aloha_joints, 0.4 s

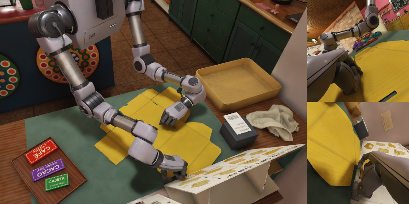R joints 24 -1 81 28 -61 -71, 655 -193 13, 46 -11 -88, 50 86 15, 23, tips 16 20 109, 23 73 110, 5 44 74, -11 40 66, -27 37 59. L joints 21 -11 81 58 -107 -76, 445 -5 11, -20 -44 -87, 12 87 -47, 0, tips 21 -44 80, 21 -51 126, 5 -44 74, -11 -40 66, -27 -38 60. Torso joints 492. Base. Camera 809 -614 888, -40 57 -72, 79 62 5
[0.365, -0.184, 1.420, 1.011, -1.868, -1.329, 0.00, 0.021, -0.044, 0.080, 0.021, -0.051, 0.126, 0.005, -0.044, 0.074, -0.011, -0.040, 0.066, -0.027, -0.038, 0.060, 0.427, -0.020, 1.407, 0.486, -1.068, -1.235, 0.24, 0.016, 0.020, 0.109, 0.023, 0.073, 0.110, 0.005, 0.044, 0.074, -0.011, 0.040, 0.066, -0.027, 0.037, 0.059, 0.492, 0.000, 0.000, 0.000]

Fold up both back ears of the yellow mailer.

[0.358, -0.186, 1.411, 0.998, -1.863, -1.340, 0.00, 0.022, -0.045, 0.081, 0.020, -0.046, 0.124, 0.005, -0.044, 0.074, -0.011, -0.040, 0.066, -0.027, -0.038, 0.060, 0.478, 0.012, 1.330, 0.561, -1.065, -1.301, 0.24, 0.016, 0.020, 0.109, 0.023, 0.073, 0.110, 0.005, 0.043, 0.075, -0.011, 0.040, 0.066, -0.027, 0.037, 0.059, 0.491, 0.000, 0.000, 0.000]
